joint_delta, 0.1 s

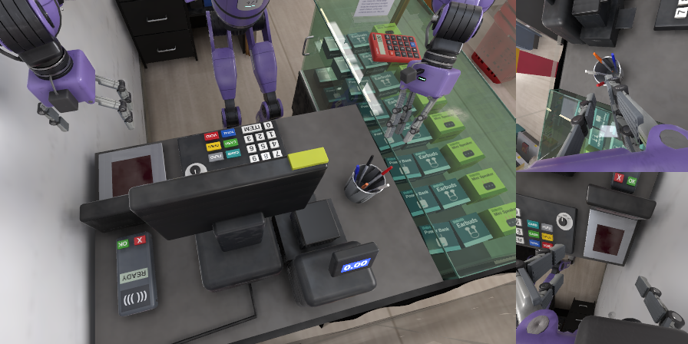R joints 61 101 -5 95 101 -109 20, 516 -457 283, 0 0 -100, 0 -100 0, 128. L joints 123 95 -84 107 -82 57 -28, 667 257 231, 45 -25 -86, -85 -41 -32, 25. Torso joints 337. Camera 965 -216 819, -41 13 -90, 24 97 3

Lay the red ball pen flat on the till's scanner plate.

R502499499500499499500500 L471502490516450458580501
